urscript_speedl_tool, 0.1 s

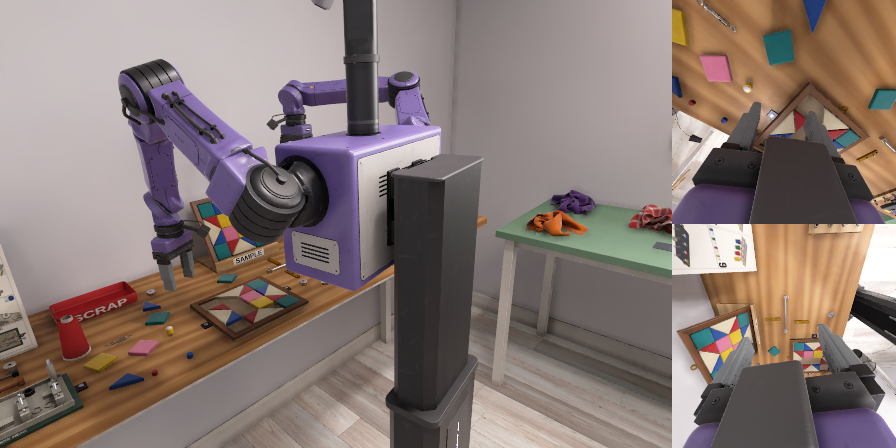R -133 244 1318, 0 100 0, 80 0 -60, 94. L -423 458 941, 0 100 0, 30 0 95, 64. Base. Camera 577, -2 33 94, 100 5 0

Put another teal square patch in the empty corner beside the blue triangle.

speedl(in_tool([0.000, 0.000, 0.000, 0.00, 0.00, 0.00]), a=5) # right
rq_move(1) # right
speedl(in_tool([0.178, -0.010, 0.072, 0.00, -0.02, -0.78]), a=5) # left
rq_move(83) # left
set_base([0.000, 0.000, 0.00])
